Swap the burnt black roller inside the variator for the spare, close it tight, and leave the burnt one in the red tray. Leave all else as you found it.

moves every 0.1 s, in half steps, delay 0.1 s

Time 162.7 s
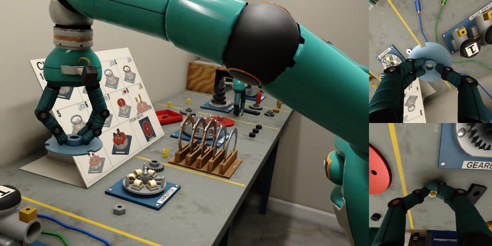C518 R562599607507600495530503595000t500491642i512500640m488517647e622530571 L458559395500600500414500448019t500519644i512482645m488483645e523511359

Rt500505499i500505503m500486496
Rt500503499i500506502m500489496
R502500501501500502500t500500501i500507503m500492498
R502496501508500510500t500499500i500506502m500494498
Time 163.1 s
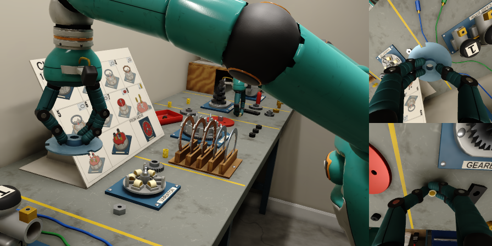C518 R562599607506600495530503595005t500488644i512505643m488516647e622530571 L458559396500600500414500448019t500519644i512482645m488483645e523511359

R502494499516500519500t500499500i500505502
R505492497522500526500t500499500i500504502m500496499
R507492498525500531500t500501500i500502501m500496499
R507494496529500539500t500505498i500499499m500494498
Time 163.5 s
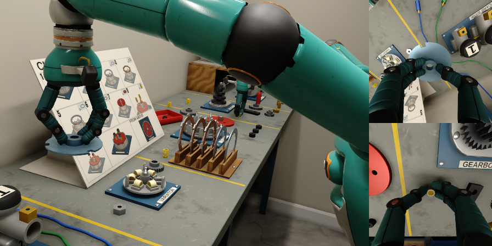C518 R563598607491599508530495595011t500485645i512511646m488515646e638529570 L458559396500600500414500448019t500519644i512482645m488483645e523511359

R505498495534500542500t500506498i500498499e604516482
R507498496538500545500
R506500493539500549500
R508502494536500545500
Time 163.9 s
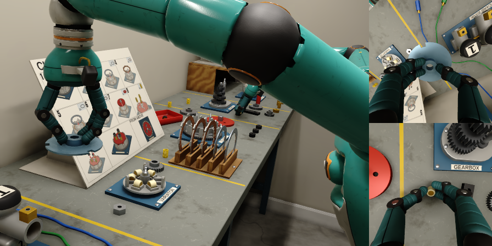C518 R563597607460586533535480592009t500486645i512510645m488515646e660532565 L458559396500600500414500448019t500519644i512482645m488483645e523511359

R505502495531498539500t500504499
R503504497528498536500t500503499e549536480
R503506497526498534500i500501500m500495498
R503508497525500531500t500502499i500501501m500496499
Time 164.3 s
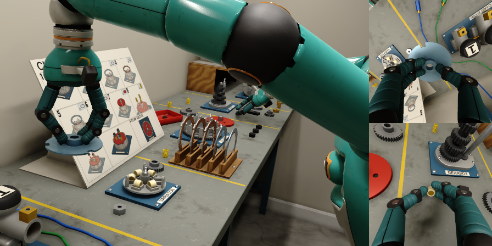C518 R564597606438561550541471586009t500486645i512509645m488515646e671540560 L458559396500600500414500448019t500519644i512482645m488483645e523511359

R503510497522500526500i500502501e529566483
R501508496516500519500e518546488
R500508500
R499506502t500501500m500498499
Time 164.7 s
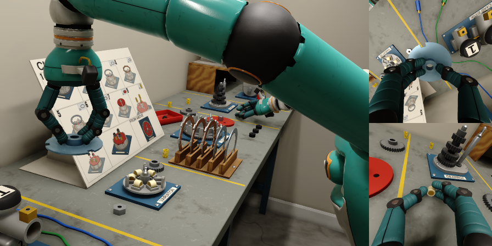C518 R564598606430543557546467582010t500486645i512511646m488515647e675549557 L458559396500600500414500448019t500519644i512482645m488483645e523511359

R499504502t500499500i500499500m500499500
Rt500498500i500501500m500501500
Rt500496500i500503500m500503500
Rt500495501i500505500m500504500
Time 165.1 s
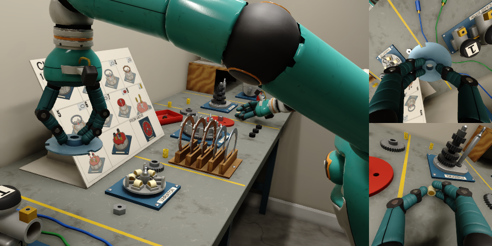C518 R564599606429542557547467582012t500485644i512511646m488517647e675550557 L458559396500600500414500448019t500519644i512482645m488483645e523511359

Rt500493501i500507501m500505500
Rt500492502i500507501m500503500
Rt500491502
Rt500490502
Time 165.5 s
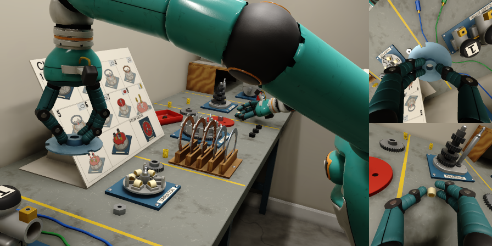C518 R564599606429542557547467582020t500483644i512518646m488521647e675550557 L458559396500600500414500448019t500519644i512482645m488483645e523511359

Rt500490502i500502500
Rt500490502
Rt500490502
Rt500490502
Rt500490502
Rt500490502
R501502498t500490503
R501498498t500489503
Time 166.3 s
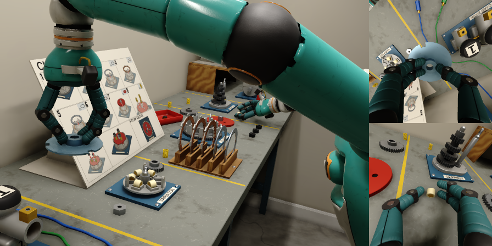C518 R564598606429542557547467582026t500478645i512521646m488521647e676550557 L458559396500600500414500448019t500519644i512482645m488483645e523511359

R500492500496494493500
R501488504489486480500e487428509
R501488504484482475500t500496501e472412511
R498488501485482478500t500503500e473422507
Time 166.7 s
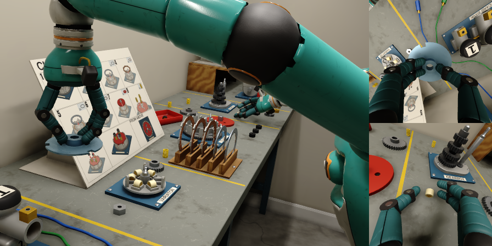C518 R565597606431554548536469588035t500469647i512521646m488521647e673537559 L458559396500600500414500448019t500519644i512482645m488483645e523511359

R498488501489486480500t500508499
R499490502490488483500t500508498
R499492502488488482500
R499492504489488480500e467454502
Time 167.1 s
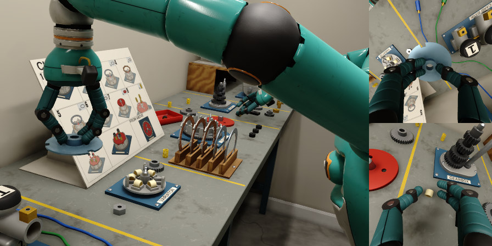C518 R564595606435567535523473593027t500477646i512521646m488521647e666524559 L458559396500600500414500448019t500519644i512482645m488483645e523511359

R499492504490484477500e472478505
R498494501489480472500
R498492499487480472500
R498490501484476465500
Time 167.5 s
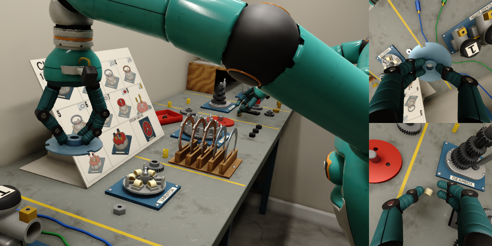C518 R564594606446581521505478597027t500477645i512521646m488521647e660522562 L458559396500600500414500448019t500519644i512482645m488483645e523511359

R499486504485470453500
R499486504487466447500
R501488504489468447500
R501490504494472451500
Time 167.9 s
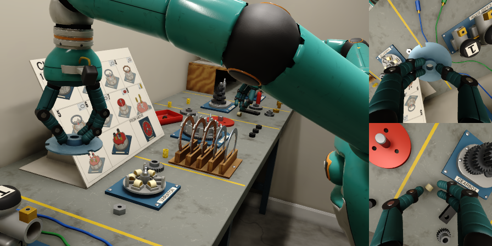C518 R565591607476597502476491597027t500477645i512521646m488521647e644527569 L458559396500600500414500448019t500519644i512482645m488483645e523511359

R501492504498474454500
R501496502499480465500
hold
R502500501501498496500
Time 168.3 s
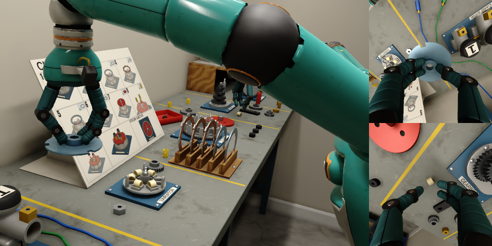C518 R565590607500600499461500592027t500477645i512521646m488521647e632531571 L458559396500600500414500448019t500519644i512482645m488483645e523511359

hold
hold
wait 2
R501500502
hold
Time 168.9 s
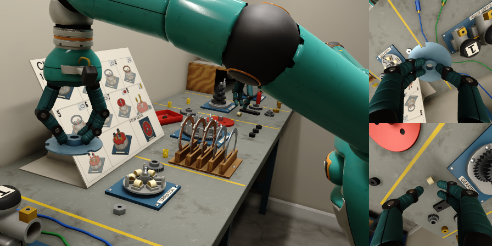C518 R565590607500600500461500592027t500477645i512521646m488521647e632531571 L458559396500600500414500448019t500519644i512482645m488483645e523511359

R500502500
hold
hold
R500514500500494500500t500504500i500497500m500496500
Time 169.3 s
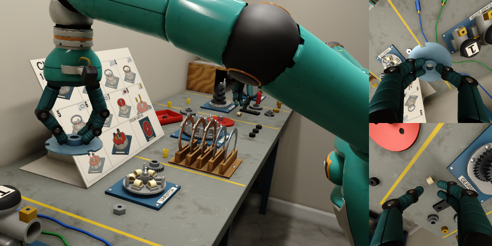C518 R565590608500600500461500592027t500477645i512521646m488521647e632531571 L458559396500600500414500448019t500519644i512482645m488483645e523511359

R500526500500490500500t500503499i500498499m500497499
R500528500t500503500i500497500m500497500
R500522500t500502500m500498500
R500518500t500505499i500497500m500496499
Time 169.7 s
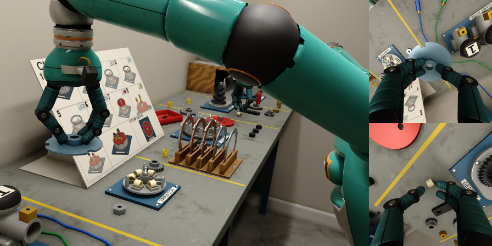C518 R565595608500600500457500590021t500481645i512519646m488518646e631532572 L458559396500600500414500448019t500519644i512482645m488483645e523511359

R500516500t500501500i500499500m500499500
R501512498t500504499i500497499m500497499
Rt500503501i500496501m500496501
hold
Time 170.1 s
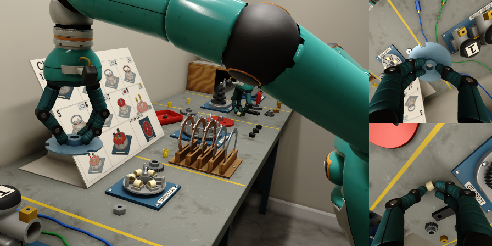C518 R565598607500600500457500590015t500484645i512516646m488516646e631532572 L458559396500600500414500448019t500519644i512482645m488483645e523511359

Rt500502501i500496501
Rt500503499i500497499m500497499
Rt500507498i500495498m500495498
Rt500507497i500495498m500495498
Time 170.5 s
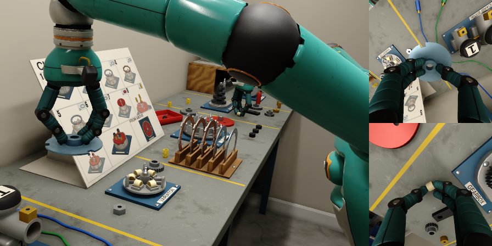C518 R565598607500600500457500590009t500487645i512513647m488512646e631532572 L458559396500600500414500448019t500519644i512482645m488483645e523511359

hold
Rt500503499m500499500
Rt500501500i500496499m500501501
Li500527487
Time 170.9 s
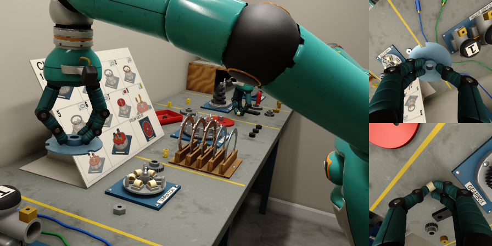C518 R565598607500600500457500590005t500489645i512514647m488508645e631532572 L458559396500600500414500448019t500519644i512482645m488483645e523511359

Rt500501500i500497499m500502501
Rt500501500
hold
R500492500t500501500i500498499m500501500
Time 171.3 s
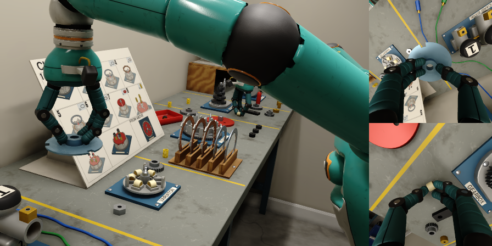C518 R565598607500600500457500590007t500488646i512514647m488510646e631532572 L458559396500600500414500448019t500519644i512483645m488483645e523511359

R500476500
R499452496t500501499m500501500
R496426491
R493406486500502500500
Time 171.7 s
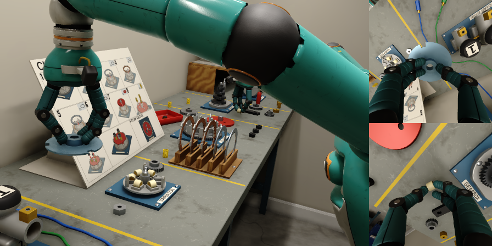C518 R565591607500600500457500590008t500487646i512514647m488511646e632531571 L458559396500600500414500448019t500519644i512483645m488483645e523511359

R494398484500506500500
R490400477500508500500i500497499
R483406461500508500500t500503500i500496499m500499500e480482497
R476426440501510498500t500503499m500498499
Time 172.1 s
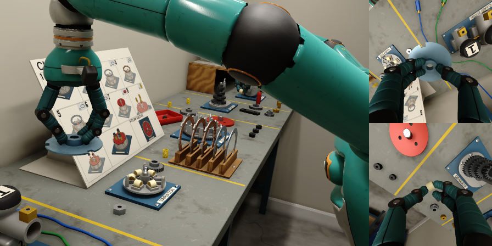C518 R563569602499600500461500592008t500487645i512514647m488511646e629528571 L458559396500600500414500448019t500519644i512483645m488483645e523511359

R467452419501510498500
R462478407498510499500
R459492403498510501500t500502499i500497499
R460498401500510500500t500501500m500501501
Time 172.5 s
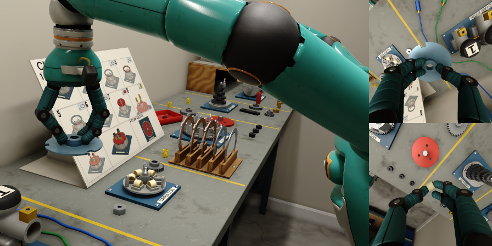C518 R556559584500600500468500595006t500488645i512514647m488509646e625526570 L458559396500600500414500448019t500519644i512483645m488483645e523511359

R458500400500510500500
R458500400498510499500e460492494
R460500401498512499500i500498499
R460500401499512502500
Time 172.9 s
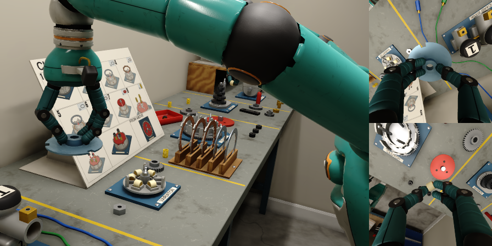C518 R547559562500600501475499597008t500487646i512513647m488510646e616525569 L458559396500600500414500448019t500519644i512483645m488483645e523511359

R460502399499512502500
R460500401498512499500
R460500401498512499500
R460500401500514500500e433488472
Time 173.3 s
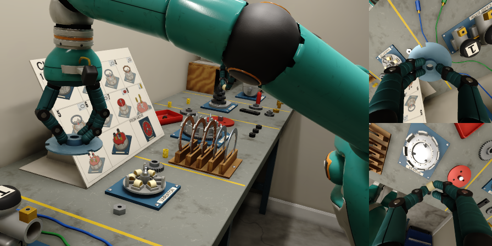C518 R539559542500600501483499599008t500487646i512514647m488510647e606525567 L458559396500600500414500448019t500519644i512483645m488483645e523511359

R460500401500514500500
R458498400498514501500
R458500400498514501500
R460500401500512500500
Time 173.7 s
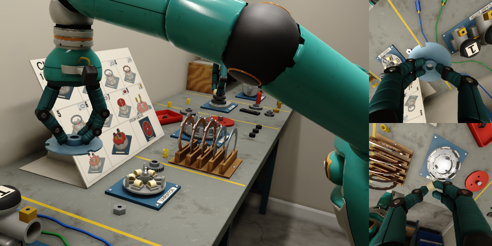C518 R529559518500600500495500600008t500487646i512514647m488510647e587523557 L458559396500600500414500448019t500519644i512483645m488483645e523511359

R460500401500512500500e432484443
R460500401499514502500
R460500399499514502500
R460500399500512500500e447476426
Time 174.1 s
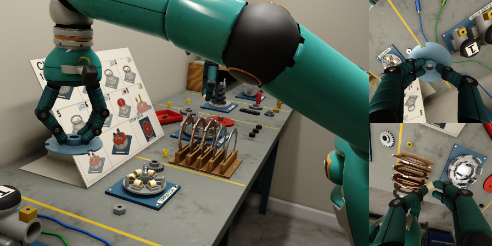C518 R521559495500600501505499600008t500487646i512514647m488510647e572520544 L458559396500600500414500448019t500519644i512483645m488483645e523511359

R460498401500512500500e453470419
R460498401499512502500e453484418
R460500401498512501500e454494414
R460500401499510502500
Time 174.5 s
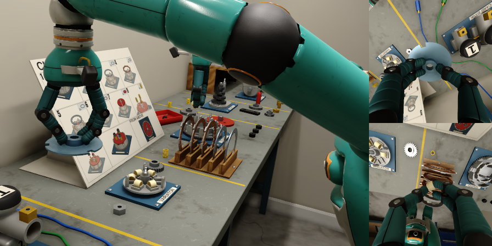C518 R512559473500600501514499599008t500487646i512514647m488510647e561516525 L458559396500600500414500448019t500519644i512483645m488483645e523511359

R460500401499510502500
R462502401499510502500
R461506403500510500500
R464524410500510500500
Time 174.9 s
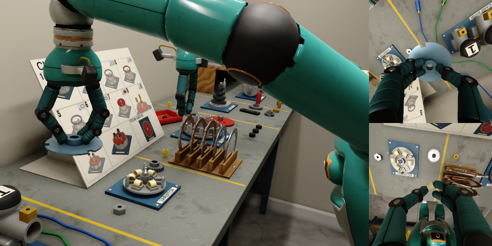C518 R503560451500600500522499598008t500487646i512514647m488510647e553517501 L458559396500600500414500448019t500519644i512483645m488483645e523511359

R469552420499510502500
R476578442499510502500e488536443
R484594465499510502500
R492590481499510502500
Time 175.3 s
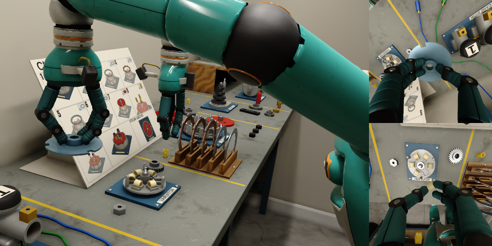C518 R497572436500600501529499596008t500487646i512514647m488510647e550525487 L458559396500600500414500448019t500519644i512483645m488483645e523511359

R497576489500508500500
R497546495500506500500
R499520498
hold
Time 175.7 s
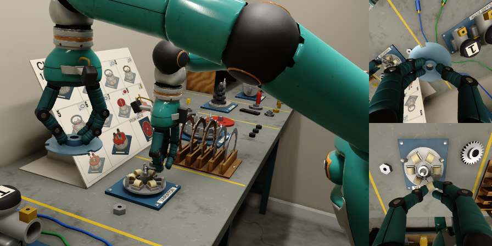C518 R496586433500600501534499594008t500487646i512514647m488510647e549531487 L458559396500600500414500448019t500519644i512483645m488483645e523511359

R500500500499500502500
hold
hold
R499504502484500498500
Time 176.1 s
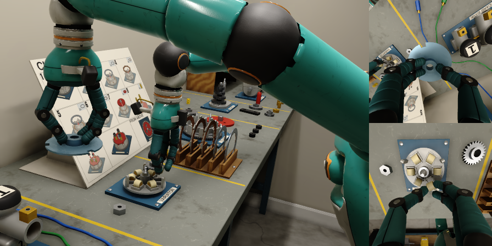C518 R496587433499600501535500594008t500487646i512514647m488510647e549531487 L458559396500600500414500448019t500519644i512483645m488483645e523511359

R499508504468500496500
R497512510464500495500
R499514510466500495500
R501514504478500496500
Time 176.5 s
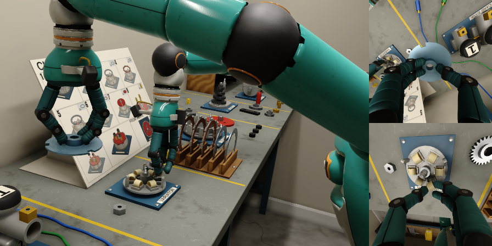C518 R496589434503598479535519592008t500487646i512514647m488510647e548537501 L458559396500600500414500448019t500519644i512483645m488483645e523511359

R499510502e499504510
R500506500
R499502504
R500500506
